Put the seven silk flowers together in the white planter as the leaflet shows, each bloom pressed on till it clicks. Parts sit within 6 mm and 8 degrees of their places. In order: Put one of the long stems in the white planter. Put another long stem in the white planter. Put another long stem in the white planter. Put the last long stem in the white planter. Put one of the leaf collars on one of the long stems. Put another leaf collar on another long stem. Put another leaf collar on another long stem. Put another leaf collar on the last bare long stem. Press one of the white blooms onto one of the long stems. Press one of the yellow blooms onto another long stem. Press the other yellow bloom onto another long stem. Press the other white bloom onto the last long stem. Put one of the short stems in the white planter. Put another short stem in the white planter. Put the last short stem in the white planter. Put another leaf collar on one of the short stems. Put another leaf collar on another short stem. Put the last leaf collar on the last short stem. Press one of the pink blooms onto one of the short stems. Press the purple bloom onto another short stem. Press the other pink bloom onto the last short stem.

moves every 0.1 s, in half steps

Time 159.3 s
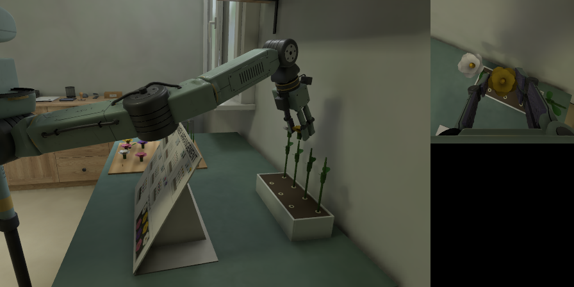C518 R564560452539588527556501417048e467537392

R500514500
R500510500
R500506500
hold
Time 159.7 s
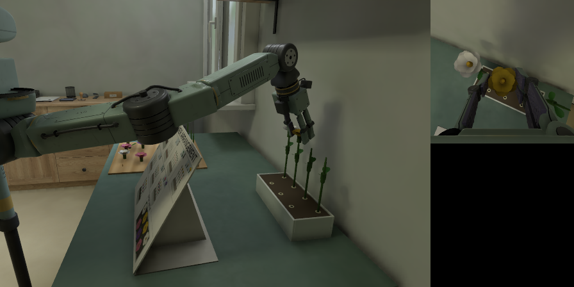C518 R564563452539588527556501417048e467538391

hold
hold
R500504500
R499510502
R499514502
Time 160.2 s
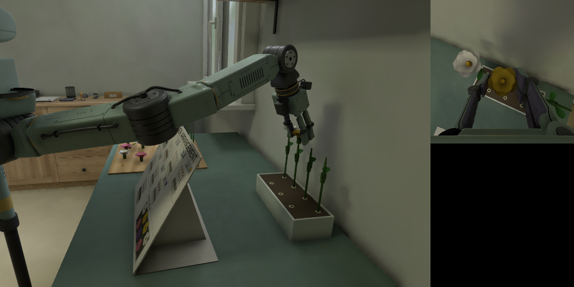C518 R564563452539588527556501417048e467539390

R500516500
R500522500
R501526498
R503526499
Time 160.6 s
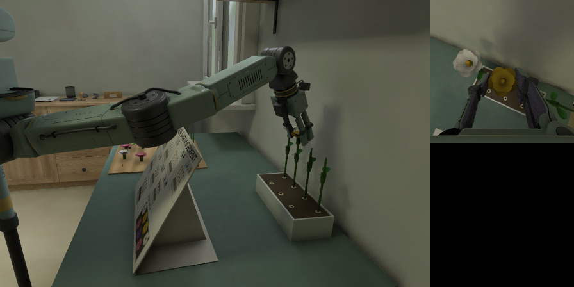C518 R564564452540588527556500417048e467539389

hold
hold
R505506498
R508492496
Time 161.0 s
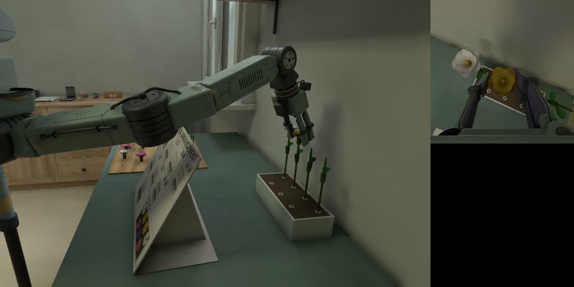C518 R565564451539588527556501417048e467539390

R505488498
R500490500
R500500500
R502508501
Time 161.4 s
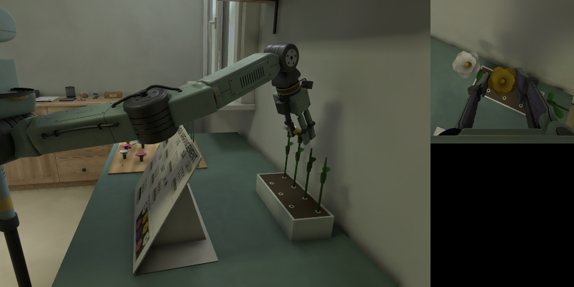C518 R565563451539588527556501417048e467538391

R500508500
R500506500
hold
hold
hold
